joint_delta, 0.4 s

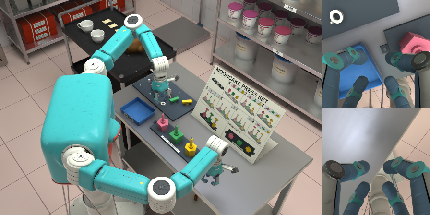R joints 84 45 -72 77 -88 90 27, 547 -204 103, -1 0 -100, -93 -36 1, 27, tips 0 -20 123, 20 0 123, 0 20 123, -20 0 123. L joints 95 77 -83 130 -77 80 44, 351 251 145, 0 0 -100, 89 -46 0, 34, tips 0 24 123, 24 0 123, 0 -24 123, -24 0 123. Torso joints 424. Base. Camera 319 -1009 1339, 2 71 -71, 100 -4 -1

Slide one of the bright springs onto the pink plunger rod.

R500500500500500500500501t500500500i500500500m500500500r500500500 L425667489518472477395501t500500500i500500499m500500499r500500500 B500500500
